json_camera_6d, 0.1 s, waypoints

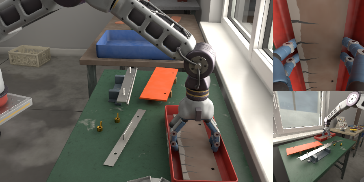R 161 149 899, 0 90 43, 100 2 -4, 91, tips 18 -50 148, 18 57 148, -18 57 148, -18 -49 147. Base. Camera 532, 0 -91 -42
{"arm": {"position": [0.161, 0.149, 0.899], "rotation": [0.044, -0.432, 0.901, 0.999, 0.017, -0.041], "gripper": 0.091, "thumb": [0.018, -0.050, 0.148], "index": [0.018, 0.057, 0.148], "middle": [-0.018, 0.057, 0.148], "ring": [-0.018, -0.049, 0.147]}, "base": [0.000, 0.000, 0.000]}

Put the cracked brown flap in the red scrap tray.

{"arm": {"position": [0.161, 0.152, 0.900], "rotation": [0.044, -0.432, 0.901, 0.999, 0.015, -0.042], "gripper": 0.078, "thumb": [0.018, -0.050, 0.148], "index": [0.018, 0.056, 0.148], "middle": [-0.018, 0.056, 0.148], "ring": [-0.018, -0.047, 0.147]}, "base": [0.000, 0.000, 0.000]}
